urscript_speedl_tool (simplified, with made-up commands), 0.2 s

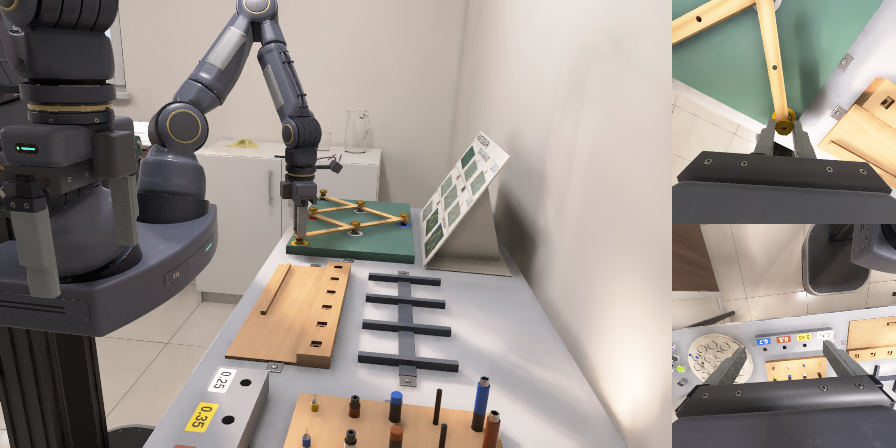R -219 174 414, 0 100 0, 14 0 99, 110. L -71 370 1082, 0 100 0, 33 0 -94, 24. Base. Camera 430, 1 31 95, 100 -4 0

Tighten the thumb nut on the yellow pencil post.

right: speedl(in_tool([0.000, 0.000, 0.000, 0.00, 0.00, 0.00]), a=5)
right: rq_move(0)
left: speedl(in_tool([-0.004, -0.002, 0.001, -0.04, 0.01, 0.12]), a=5)
left: rq_move(165)
set_base([0.000, 0.000, 0.00])
